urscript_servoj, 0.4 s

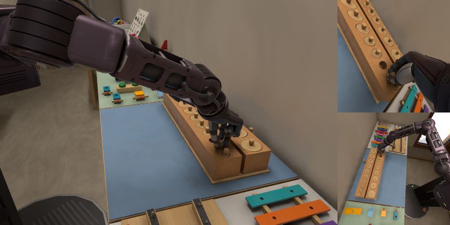R joints 45 109 -73 93 118 -28 -23, 335 -562 83, -1 -2 -100, 100 -9 -1, 6, tips 12 29 105, 19 46 105, 6 48 105, -8 35 49, -18 34 45. Torso joints 544. Base. Camera -116 -827 423, 64 62 -45, 70 -72 -1
servoj([0.7846, 1.9056, -1.2794, 1.6197, 2.0519, -0.4868, -0.4055])
rq_move(237)
set_thumb([0.012, 0.029, 0.105])
set_index([0.019, 0.046, 0.105])
set_middle([0.006, 0.048, 0.105])
set_ring([-0.008, 0.035, 0.049])
set_little([-0.018, 0.034, 0.045])
set_torso([0.544])
set_base([0.000, 0.000, 0.0000])

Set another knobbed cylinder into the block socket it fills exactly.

servoj([0.7873, 1.8993, -1.2880, 1.6130, 2.0559, -0.4821, -0.4133])
rq_move(255)
set_thumb([0.013, 0.034, 0.103])
set_index([0.019, 0.043, 0.105])
set_middle([0.005, 0.046, 0.104])
